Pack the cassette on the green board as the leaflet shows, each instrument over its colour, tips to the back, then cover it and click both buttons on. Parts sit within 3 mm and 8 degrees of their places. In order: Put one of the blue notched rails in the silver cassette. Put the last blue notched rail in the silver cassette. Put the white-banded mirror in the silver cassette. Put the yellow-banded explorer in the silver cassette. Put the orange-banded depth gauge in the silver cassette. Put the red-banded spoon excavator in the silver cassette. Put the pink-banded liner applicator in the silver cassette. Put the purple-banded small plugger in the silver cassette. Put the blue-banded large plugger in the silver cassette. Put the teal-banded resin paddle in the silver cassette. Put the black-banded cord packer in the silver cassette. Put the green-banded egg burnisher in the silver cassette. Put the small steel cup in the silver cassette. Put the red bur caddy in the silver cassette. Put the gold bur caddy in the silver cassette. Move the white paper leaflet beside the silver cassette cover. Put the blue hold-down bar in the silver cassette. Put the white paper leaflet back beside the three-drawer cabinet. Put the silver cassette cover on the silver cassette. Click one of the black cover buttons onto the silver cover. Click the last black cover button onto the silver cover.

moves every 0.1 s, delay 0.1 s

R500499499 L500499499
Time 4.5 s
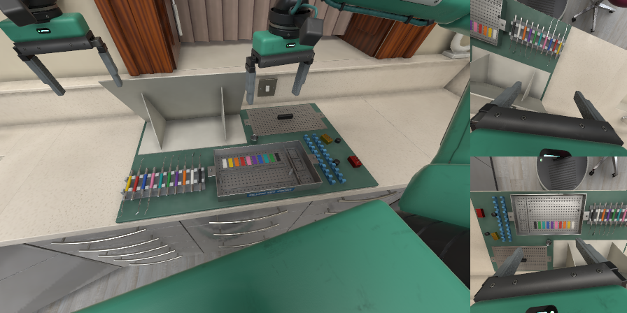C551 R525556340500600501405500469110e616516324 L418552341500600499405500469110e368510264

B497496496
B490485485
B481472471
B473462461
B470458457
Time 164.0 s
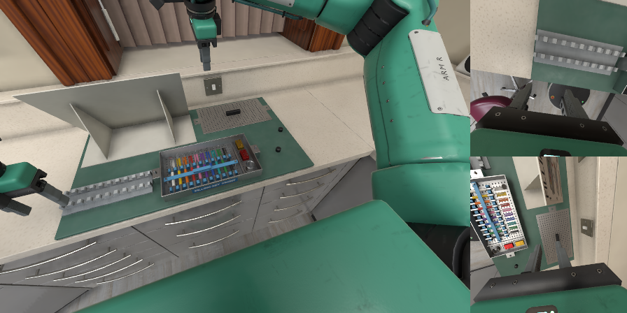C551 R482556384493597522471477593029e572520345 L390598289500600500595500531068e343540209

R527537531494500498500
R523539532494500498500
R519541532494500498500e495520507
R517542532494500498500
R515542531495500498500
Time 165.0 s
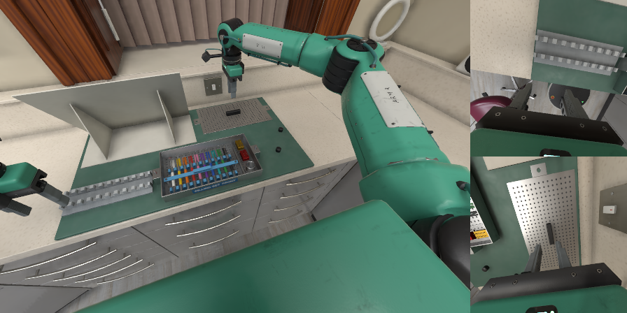C551 R500599414500600502470498595029e571544351 L390599288500600500595500531068e343540209

R503535504
R503529502500500500500
R502523500
R501513499
hold
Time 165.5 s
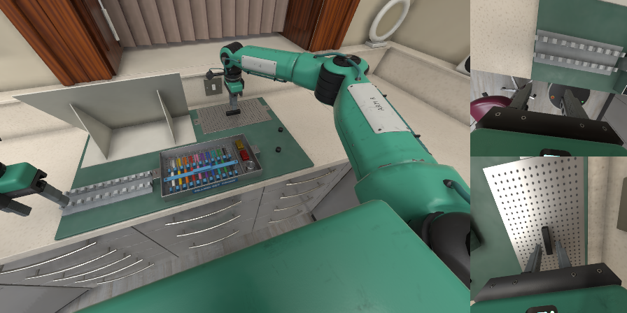C551 R501615416500600501469500595029e569553352 L390599288500600500595500531068e343540209

hold
hold
R501506498499500500497
R501513497
R501515497
R501512498500501501500
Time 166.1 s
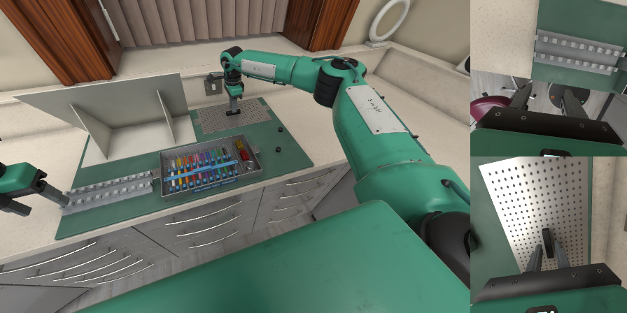C551 R501619415500600500469500595026e569555352 L390599288500600500595500531068e343540209

R501508499
R501504499500500500500
R501501499
R501500499
R501500499500500500474
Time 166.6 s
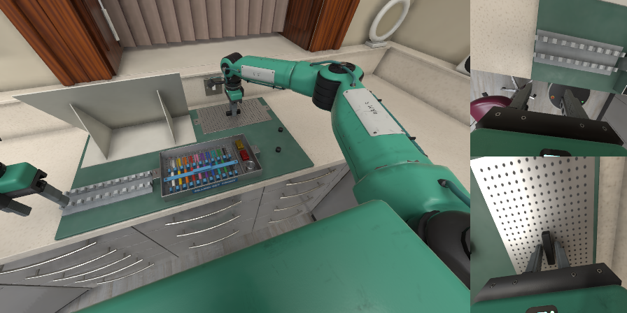C551 R500623415500600500470500595026e568557352 L390599288500600500595500531068e343540209

hold
hold
hold
R502497499
R502486498
R502473496
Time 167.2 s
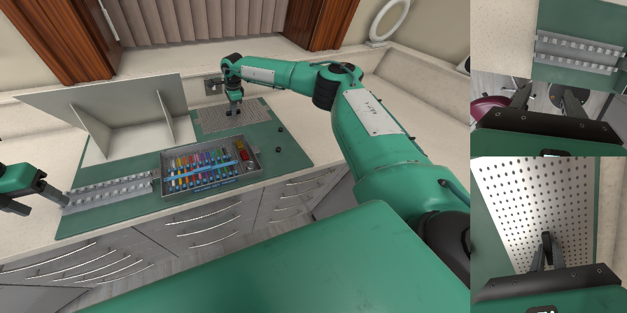C551 R501623415500600500470500595016e569557352 L390599288500600500595500531068e343540209

R503461491
R506458482
R510462472e526479494
R514471463e531483493
R516481455e536489491
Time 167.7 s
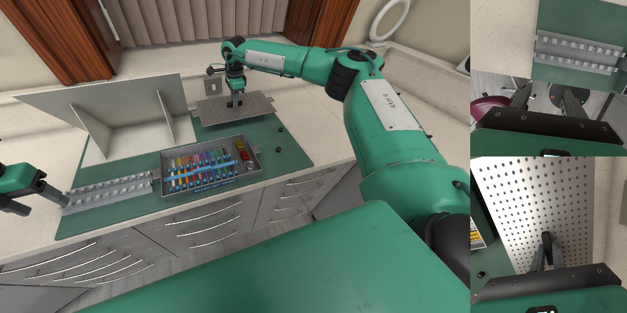C551 R502608410500600500470500595016e576548350 L390599288500600500595500531068e343541208

R516489451e536494490
R515495448e533497490
R512498446e529497490
R506498445500500500500e524498491
R501498446e514498494
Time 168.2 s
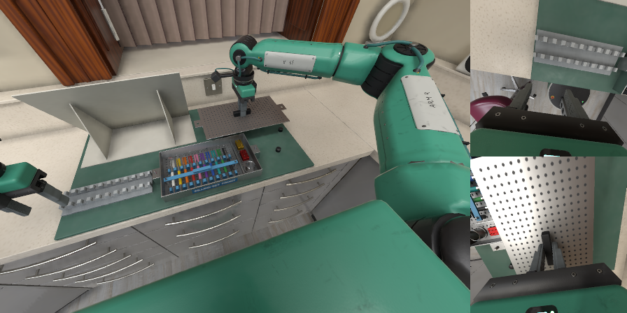C551 R510602383500600501470499595016e595544345 L390598288500600499595500531068e342540209

R492498446e504498498
R484498447e494497502
R474498451e481497507
R467499456e471495510
R461499462e462496512
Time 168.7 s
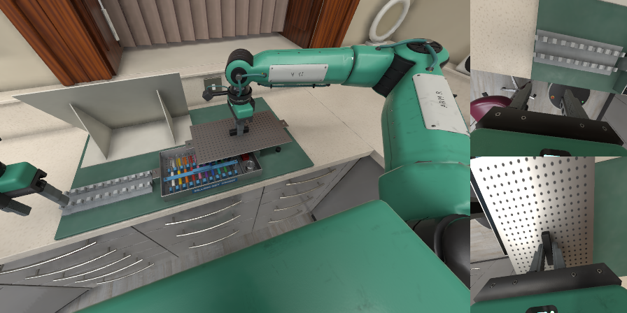C551 R504602357501600502470499595016e596543344 L390598289500600499595500531068e342540209

R459500467e458495511
R460503472
R465507476
R475511482499499501500
R486513489
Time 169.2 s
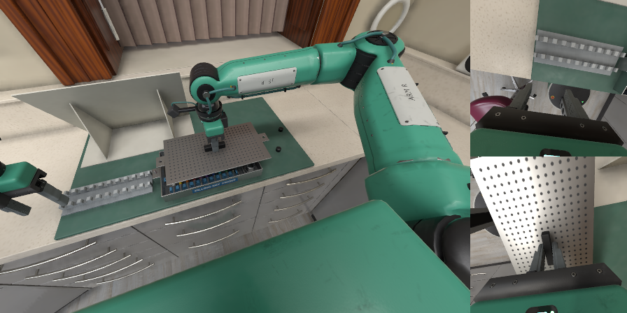C551 R484604341501600501470499595016e576541350 L390598289500600500595500531068e343540209

R496509495
hold
hold
hold
hold
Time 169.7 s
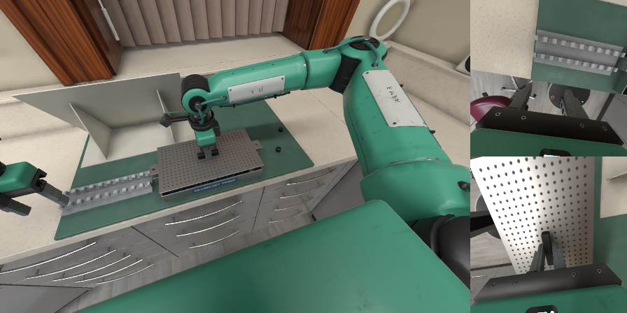C551 R480608339500600500469500595016e571543351 L390598289500600500595500531068e343540209

hold
R501498499
R500498499
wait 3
R502500500
R502502500
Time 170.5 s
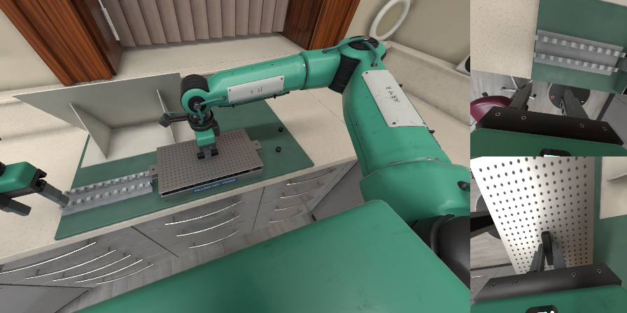C551 R479608339500600500469500595016e571543351 L390598289500600500595500531068e343540209

R501503500
R501504499
R501504499
R501504499
R502504499
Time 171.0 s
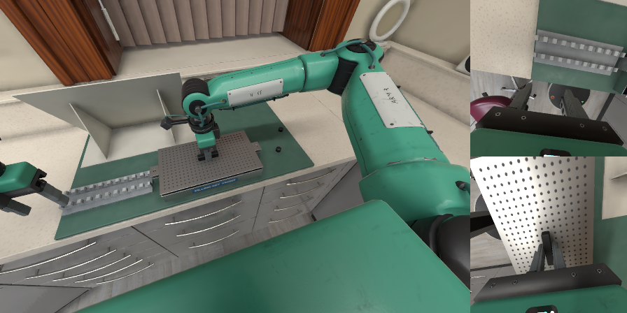C551 R479611339500600500469500595016e571545351 L390598289500600500595500531068e343540209

R501503499
R501502499
R501501499
hold
R501499499500500500500
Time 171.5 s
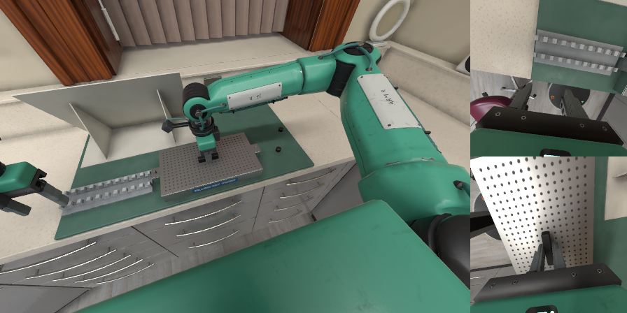C551 R479613339500600501469499595016e571546351 L390598289500600500595500531068e343540209

hold
hold
R502500499500500500512
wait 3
R502495500
R506484501
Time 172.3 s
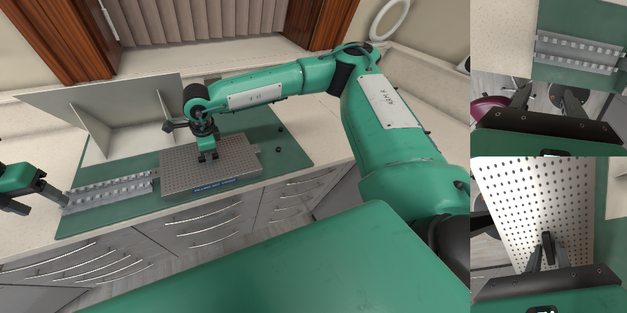C551 R480613339500600501469500595028e571546351 L390598289500600500595500531068e343540209

R516478504
R534484510500500500503e535492494
R549494514e549497490
R556499516e556501486
R557500516501500500500
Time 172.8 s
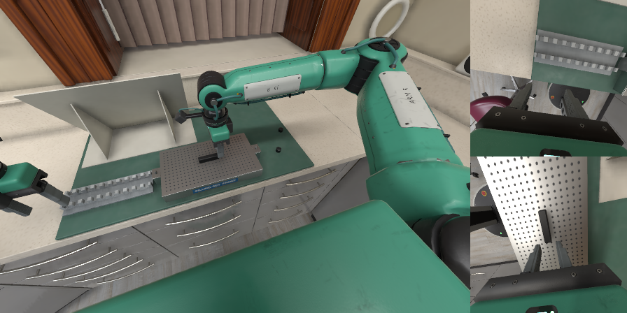C551 R492608343500600501469499595031e584543349 L390599289500600500595500531068e343540209

R555499516
R555499516
R556499516
R556500516e548504471
R556500516500500500500
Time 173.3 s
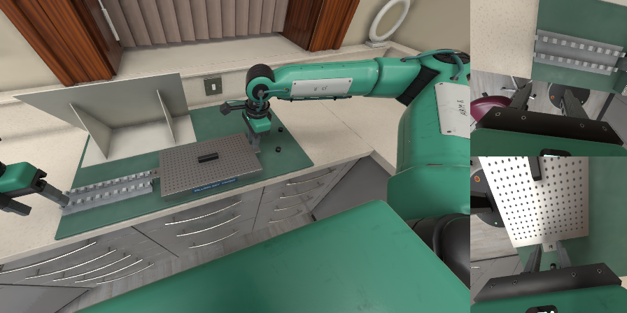C551 R521607351500600501469499595031e612546337 L390598289500600500595500531068e342540209

R551503514
R542513511
R529522508
R514525504
R503520501
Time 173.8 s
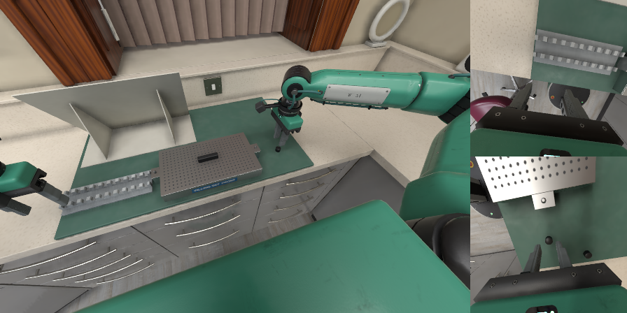C551 R544612358500600501469499595031e630551323 L390598289500600500595500531068e342540209

R500511499
hold
hold
hold
R500504498
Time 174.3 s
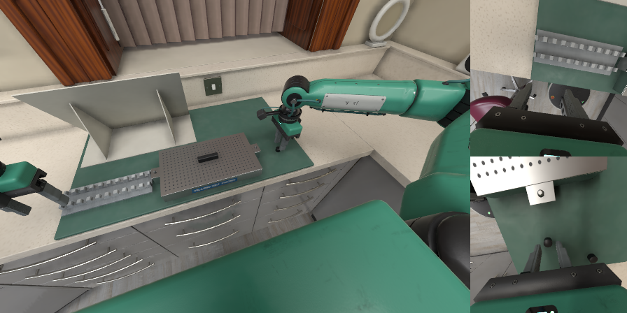C551 R545618359500600501469499595031e630552323 L390598289500600499595500531068e342540209

R500509497
R500511497
R500510499
R500507499
R501505499
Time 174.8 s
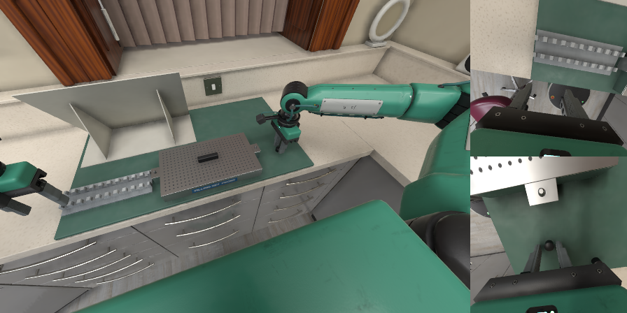C551 R545622358500600501469499595031e630554323 L390598289500600500595500531068e342540209

R501502499e497496502
Re497497502
hold
R500499499500501500500
hold
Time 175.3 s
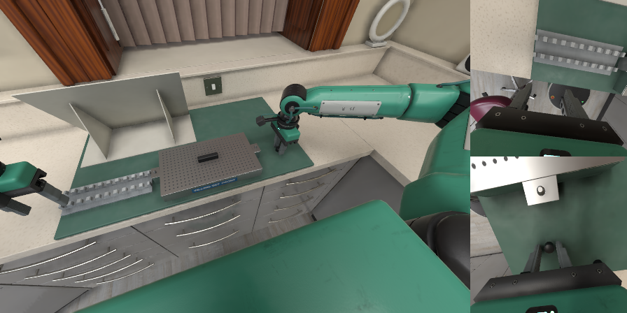C551 R545623358500600501469499595031e630553324 L390598289500600499595500531068e342540209

R500500499500500500469
hold
hold
hold
R501496499
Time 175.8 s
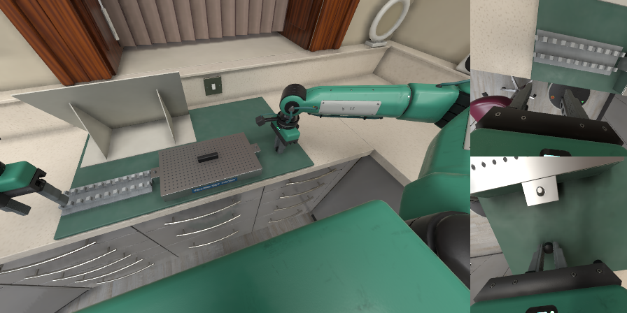C551 R545623358501600501470499595019e630553324 L390598289500600500595500531068e342540209

R500485499
R498471499
R492461497
R484458494
R472463490e479482517
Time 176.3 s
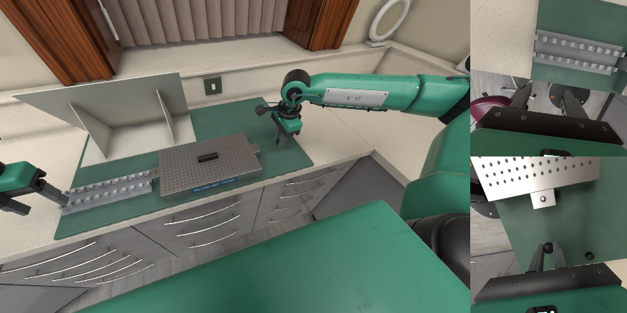C551 R542611357500600501470499595019e630550324 L390598289500600500595500531068e342540209

R460472487
R451484485
R447494483
R446498482e453490528
R445499481
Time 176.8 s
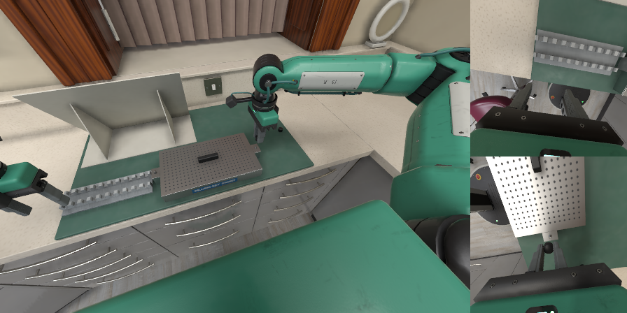C551 R519602350501600501470499595019e614544336 L390599289500600499595500531068e342540209

R445499481
R445499481
R446499482
R445499482e443496514
R446499482e442495510
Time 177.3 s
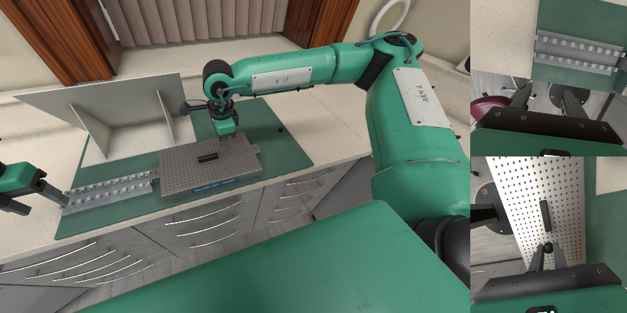C551 R490601341501600501470499595019e585540348 L390598289500600500595500531068e343540209

R446499482e441496506
R446500481e442499503
R446499482e440500499
R446499482e443500496
R448500483e445502493
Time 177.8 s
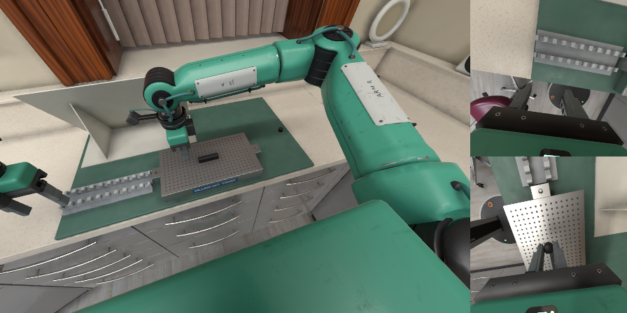C551 R461602332501600501470499595019e555538350 L390598289500600499595500531068e343540209

R451503483e448504491
R456507485
R469513489
R482516494
R493510498
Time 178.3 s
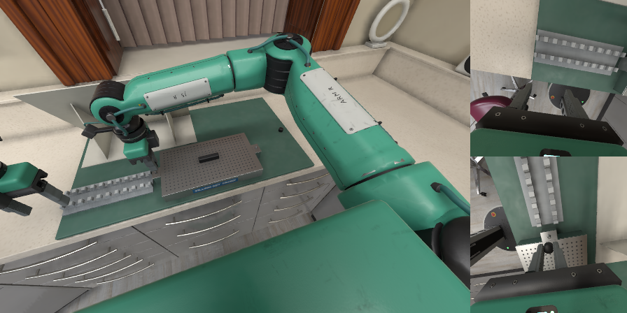C551 R439606325501600501470499595019e530541346 L390599289500600500595500531068e343540209

R500503499
hold
hold
R501504501500499500500
R501508502
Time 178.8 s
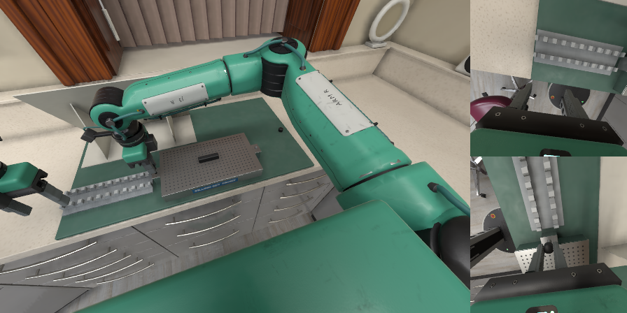C551 R438608325500600501470499595019e528542346 L390599289500600500595500531068e343540209

R501510501
R501508500
R502507499
R502506499
R501506499
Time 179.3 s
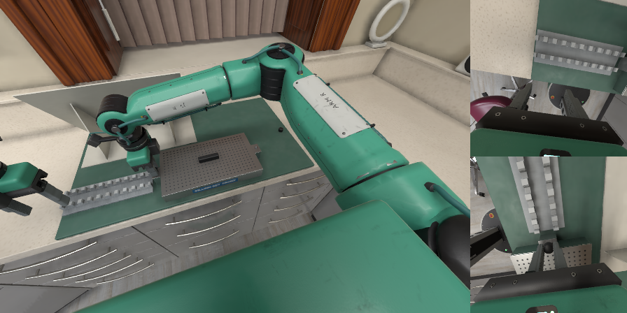C551 R438613326500600501469499595019e528545346 L390599289500600500595500531068e343540209

R501507499
hold
hold
R502501499
R502498499
R502497499
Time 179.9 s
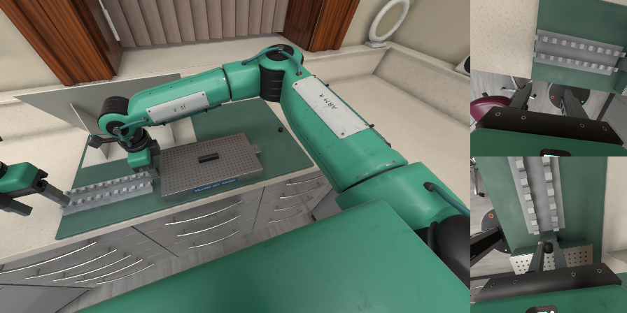C551 R438614326500600501469499595019e527546346 L390599289500600499595500531068e343540209

hold
hold
hold
R502499499
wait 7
R501499499500500500510
R501499499500500500509
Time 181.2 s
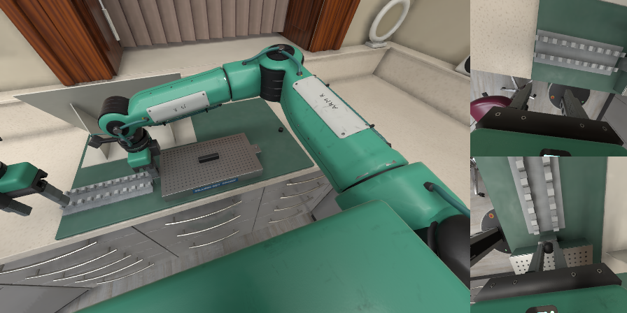C551 R438614326500600501469499595019e528546346 L390599289500600500595500531068e343540209

hold
hold
hold
R502490500
R504477501
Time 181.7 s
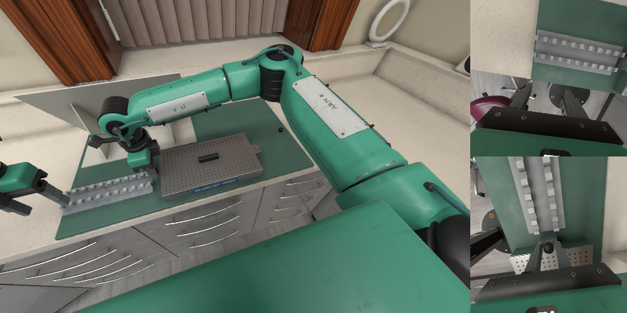C551 R438614325500600501469500595028e528546346 L390599289500600500595500531068e343540209

R514472506
R530479514500500500503
R542488522
R548494525
R548497526
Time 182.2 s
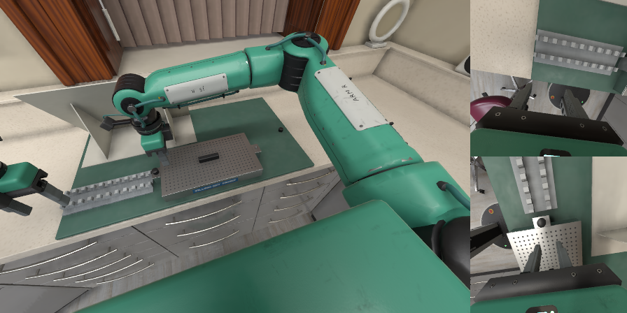C551 R451604332500600501469499595031e539541349 L390599289500600500595500531068e343540209

R548499526
R549499526
R550499526500501499500
R551499526e549499497
R550500526
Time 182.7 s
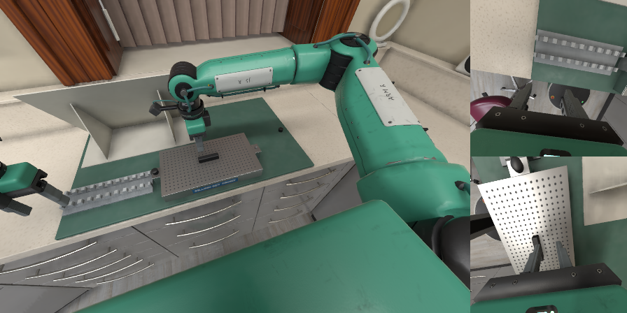C551 R475604346500600501470499595031e566542351 L390599289500600500595500531068e343540209

R550499526500500500500
R550500526
R550500526
R550500526
R549499526e540501485
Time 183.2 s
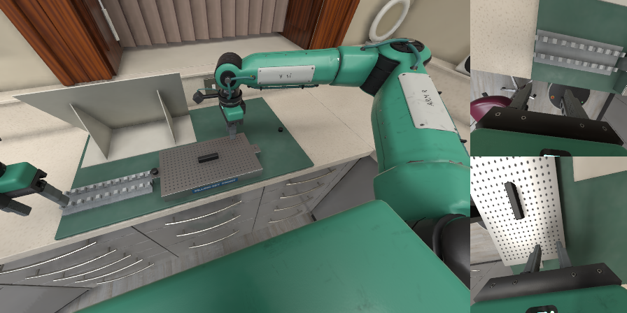C551 R501604360500600501470499595031e591543346 L390598289500600500595500531068e343540209

R549499526501500500500
R549499526
R550499526
R549499526
R549500526
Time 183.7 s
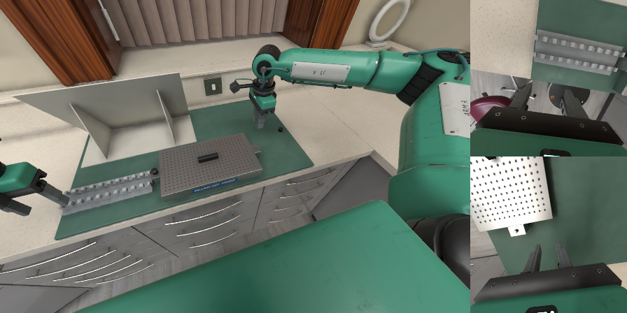C551 R527603374500600501469499595031e611545338 L390598289500600500595500531068e342540209

R547503525e521503486
R544508523
R536516518
R528526514
R517528509
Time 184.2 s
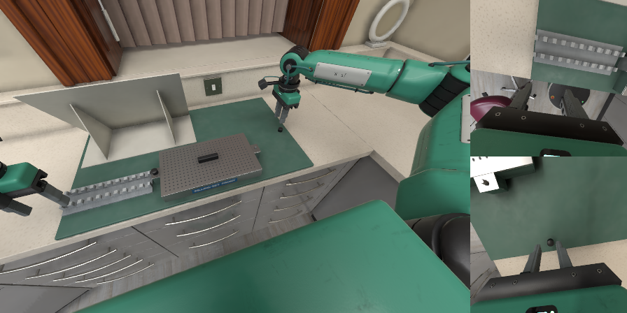C551 R549609386500600501470499595031e623549330 L390599289500600500595500531068e342540209

R509526504
R503516500
R501506499
hold
R500499499
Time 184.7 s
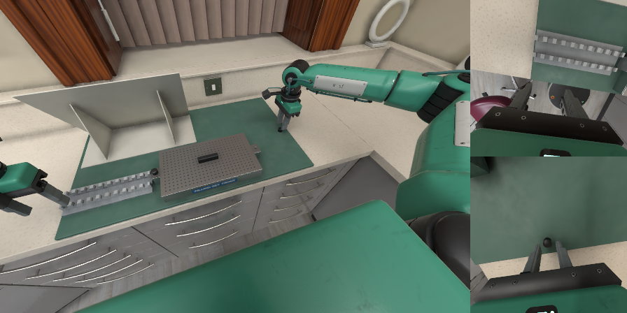C551 R552618388500600501470499595031e624553329 L390599289500600499595500531068e342540209

hold
hold
hold
R499499498
hold
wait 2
